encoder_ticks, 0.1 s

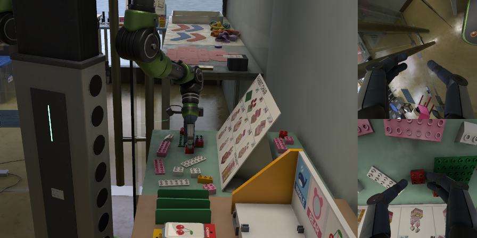R joints 9 -21 88 -21 -101 -31, 216 -282 802, 0 0 -100, 91 41 0, 39, tips 0 -29 145, 12 27 146, -12 27 146. L joints -12 -28 119 0 -99 0, 335 167 953, 52 -11 -85, -83 17 -53, 41, tips 0 29 145, 12 -28 147, -12 -28 147. Torso joints 816. Base. Camera -1048 -775 1436, 85 36 -37, 40 -92 2
2150,1810,3048,1807,898,1697,39,0,-29,145,12,27,146,-12,27,146,1913,1731,3406,2049,917,2046,41,0,29,145,12,-28,147,-12,-28,147,816,0,0,2048

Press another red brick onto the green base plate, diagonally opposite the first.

2151,1823,3012,1808,919,1704,39,0,-29,145,12,28,146,-12,27,146,1913,1732,3406,2049,918,2046,41,0,29,146,12,-29,146,-12,-29,146,816,0,0,2048
